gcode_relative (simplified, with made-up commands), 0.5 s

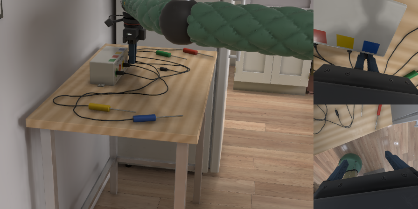R 580 -504 286, 0 0 -100, 0 -100 0, 110. L 881 -324 44, 0 0 -100, 12 -99 0, 11. Camera 306 1262 562, 27 -89 -38, -95 -30 2

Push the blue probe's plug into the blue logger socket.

T1 G91 G1 X-0.6 Y-0.3 Z0.2
T2 G91 G1 X14.2 Y1.4 Z0.2 A0.0 B0.0 C0.0 S0.0
